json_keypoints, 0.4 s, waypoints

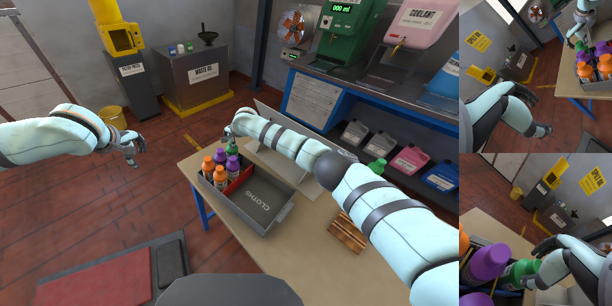R 625 0 995, 1 0 -100, 92 38 0, 43, tips 12 12 105, 19 67 105, 3 69 105. L 422 261 1133, 0 0 -100, -100 0 0, 46, tips 12 -10 104, 17 -69 105, 3 -68 106. Base. Head 0 45. Camera 87 2 1503, 69 0 -72, 0 -100 0
{"right": {"points": [624.7, 0.4, 1114.5, 596.0, -12.2, 994.4, 654.7, 11.9, 994.7], "thumb": [12.2, 11.7, 104.6], "index": [18.7, 66.5, 105.5], "middle": [3.4, 68.9, 105.0]}, "left": {"points": [422.1, 261.3, 1252.8, 389.4, 261.0, 1132.7, 455.4, 260.8, 1132.9], "thumb": [12.4, -10.2, 104.4], "index": [17.2, -69.2, 105.1], "middle": [3.1, -68.4, 105.6]}, "base": [0.0, 0.0, 0.000], "head": [0.002, 0.785]}

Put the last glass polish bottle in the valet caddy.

{"right": {"points": [624.5, 0.3, 1120.2, 594.4, -12.9, 1000.1, 656.0, 12.4, 1000.3], "thumb": [12.6, 9.3, 104.5], "index": [17.7, 68.7, 105.5], "middle": [3.4, 68.6, 105.2]}, "left": {"points": [422.0, 261.2, 1252.8, 389.3, 260.9, 1132.7, 455.5, 260.8, 1132.9], "thumb": [12.2, -10.2, 104.4], "index": [17.2, -69.1, 105.1], "middle": [3.2, -68.3, 105.6]}, "base": [0.1, 0.0, 0.000]}
